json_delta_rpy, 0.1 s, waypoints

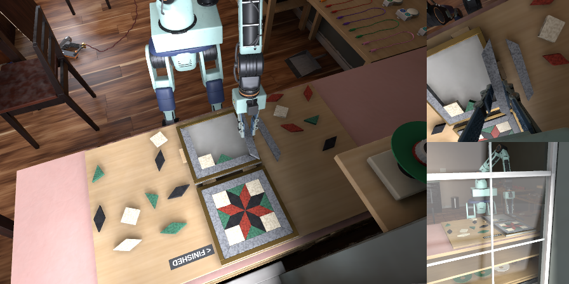R 467 187 82, 15 1 -99, -5 100 0, 26. Base. Camera 960 16 870, -51 5 -86, 16 99 -4

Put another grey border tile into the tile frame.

{"arm": {"position": {"x": -14.7, "y": -15.1, "z": -4.9}, "rotation": {"roll": 0.1, "pitch": 0.5, "yaw": 6.0}, "grip": 0.13}, "base": {"forward": 0.4, "left": -0.3, "turn_left": 0.0}}
